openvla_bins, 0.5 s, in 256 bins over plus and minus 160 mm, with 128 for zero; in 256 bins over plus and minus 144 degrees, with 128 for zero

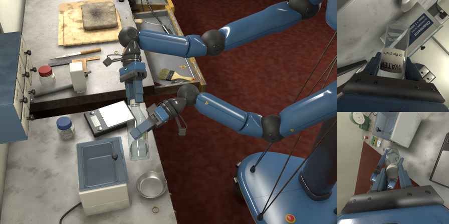R -111 -39 1223, 11 98 -14, -64 18 75, 32. L -109 76 1206, -79 60 -11, 3 -14 -99, 63. Camera 1854, 0 -72 -70

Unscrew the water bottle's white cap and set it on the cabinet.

128 128 128 127 117 129 68 128 128 128 128 128 128 157
